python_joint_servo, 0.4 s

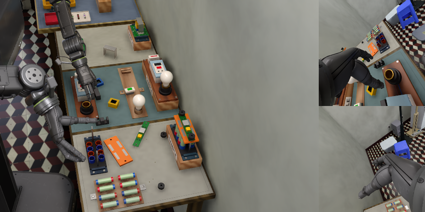R joints 23 128 -19 141 -121 64 16, 426 -429 529, 92 0 -39, -19 -88 -44, 81, tips 13 -10 103, 18 89 104, 3 90 105, -11 90 102, -24 88 86. L joints 31 69 -84 126 19 -26 23, 321 160 120, 12 -3 -99, -51 86 -8, 72, tips 13 3 104, 20 -82 106, 5 -81 105, -8 -34 55, -18 -33 50. Torso joints 885. Base. Camera 565 -1099 1339, 3 70 -71, 100 2 6
right.servo_j([0.399, 2.226, -0.333, 2.453, -2.110, 1.114, 0.272])
right.gripper.move(0.081)
right.move_thumb(0.013, -0.010, 0.103)
right.move_index(0.018, 0.089, 0.104)
right.move_middle(0.003, 0.090, 0.105)
right.move_ring(-0.011, 0.090, 0.102)
right.move_little(-0.024, 0.088, 0.086)
left.servo_j([0.542, 1.196, -1.460, 2.205, 0.339, -0.462, 0.394])
left.gripper.move(0.072)
left.move_thumb(0.013, 0.003, 0.104)
left.move_index(0.020, -0.082, 0.106)
left.move_middle(0.005, -0.081, 0.105)
left.move_ring(-0.008, -0.034, 0.055)
left.move_little(-0.018, -0.033, 0.050)
torso.move(0.885)
base.move(0.000, 0.000, 0.000)

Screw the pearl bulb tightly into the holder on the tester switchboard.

left.servo_j([0.305, 1.121, -1.154, 2.166, -0.049, -0.548, 0.816])
left.move_index(0.020, -0.082, 0.105)
left.move_middle(0.005, -0.082, 0.105)
left.move_ring(-0.008, -0.034, 0.056)
